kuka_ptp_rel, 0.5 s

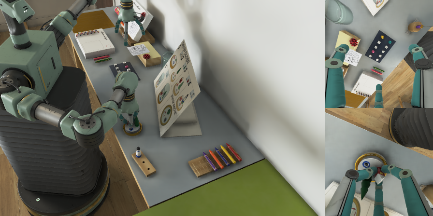R joints 86 26 -85 106 -130 114 111, 463 -79 36, 0 1 -100, -36 93 1, 14, tips 0 -13 145, 15 7 146, -13 8 145. L joints 133 58 -107 108 -109 129 -87, 401 328 255, 0 0 -100, 0 -100 0, 142, tips 0 82 147, 71 -41 147, -71 -41 147. Torso joints 252. Base. Camera 661 -970 959, -4 73 -68, 100 8 3

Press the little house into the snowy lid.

R: PTP_REL {A1 1.46, A2 0.01, A3 0.51, A4 0.23, A5 0.96, A6 1.08, A7 -0.27}
R: GRIP(31.8)
R: SET_thumb({thumb_x 0.0, thumb_y -11.4, thumb_z 0.8})
R: SET_index({index_x 6.2, index_y 4.5, index_z 0.8})
R: SET_middle({middle_x -6.1, middle_y 3.6, middle_z 1.2})
L: PTP_REL {A1 0.10, A2 0.10, A3 0.05, A4 0.20, A5 0.01, A6 0.05, A7 0.10}
